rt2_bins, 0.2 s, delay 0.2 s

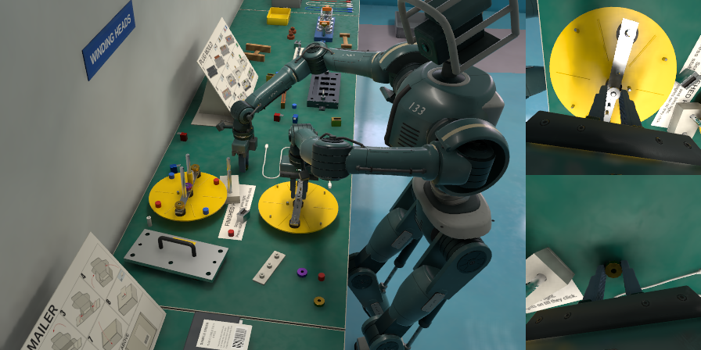R 514 -341 17, 0 1 -100, -35 -93 0, 27. L 373 -84 88, 0 0 -100, 96 -27 0, 22. Base. Camera 626 1189 1135, -9 -79 -60, -99 11 0

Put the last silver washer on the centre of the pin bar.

0 128 129 130 128 128 130 252 128 128 128 128 128 128 255 128 128 128
